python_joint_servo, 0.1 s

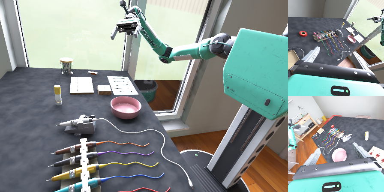R joints 15 63 20 102 -67 80 -21, 541 -462 1089, 52 74 -43, 70 -66 -28, 110. L joints 26 48 5 114 -80 81 -14, 552 304 1051, 40 -80 -44, -81 -54 24, 110. Torso joints 562. Camera 859 285 1224, -49 -73 -48, -87 47 17
right.servo_j([0.253, 1.107, 0.352, 1.782, -1.163, 1.391, -0.369])
right.gripper.move(0.110)
left.servo_j([0.460, 0.838, 0.090, 1.988, -1.405, 1.416, -0.249])
left.gripper.move(0.110)
torso.move(0.562)

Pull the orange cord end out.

right.servo_j([0.253, 1.107, 0.353, 1.782, -1.163, 1.393, -0.369])
right.gripper.move(0.070)
left.servo_j([0.461, 0.838, 0.089, 1.989, -1.405, 1.417, -0.247])
